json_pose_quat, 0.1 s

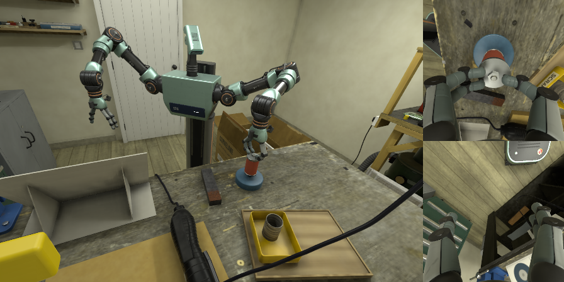R 411 -361 146, 0 0 -100, 0 100 0, 126, tips 0 -75 146, 12 74 147, -12 74 147. L 412 440 149, 0 0 -100, 69 72 0, 25, tips 0 22 130, 12 -20 130, -12 -21 130. Base. Camera 1131 443 636, -82 -23 -52, -30 95 6
{"right": {"position": [0.411, -0.361, 0.146], "rotation": [0.001, 0.000, -1.000, 0.000], "gripper": 0.126, "thumb": [0.000, -0.075, 0.146], "index": [0.012, 0.074, 0.147], "middle": [-0.012, 0.074, 0.147]}, "left": {"position": [0.412, 0.440, 0.149], "rotation": [0.002, -0.375, -0.927, -0.001], "gripper": 0.025, "thumb": [0.000, 0.022, 0.130], "index": [0.012, -0.020, 0.130], "middle": [-0.012, -0.021, 0.130]}, "base": [0.000, 0.000, 0.000]}

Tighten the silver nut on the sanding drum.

{"left": {"position": [0.411, 0.440, 0.149], "rotation": [0.002, -0.148, -0.989, 0.000], "thumb": [0.000, 0.022, 0.129]}}
